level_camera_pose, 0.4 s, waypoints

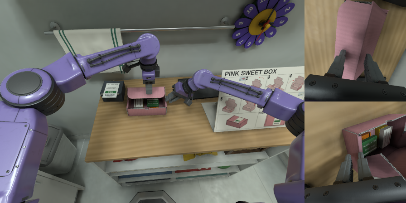R 91 521 461, -58 80 15, -81 -57 -9, 16. L -16 423 448, 0 100 8, -5 -8 100, 44. Base. Camera 1441, 0 76 65, 100 0 0
R523630365442580515419443491016 L496606362500600508495492600044 B500500500

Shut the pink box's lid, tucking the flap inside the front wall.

R523632365443581515418444491015 L496610363500600507495493600044
